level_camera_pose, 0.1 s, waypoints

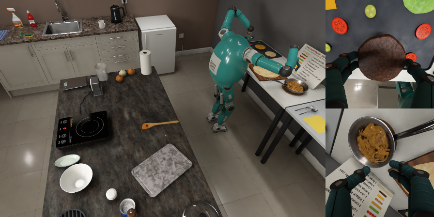R 1240 1096 1682, 34 94 -2, -83 31 46, 40, tips 0 -29 146, 12 28 147, -12 28 146. L 1006 1201 2337, 0 100 1, 28 1 -96, 97, tips 0 61 145, 12 -52 147, -12 -52 146. Base. Camera 2151, 0 69 72, 100 0 0
R810774671534594498417531546040t500500500i500500500m500500500 L751800834500600501528501404097t500500500i500500500m500500500 B500500500

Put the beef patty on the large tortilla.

R810774671534594497417532545040i500499499 L752800834501600500528500404081t500487501i500509501m500509500 B497485469
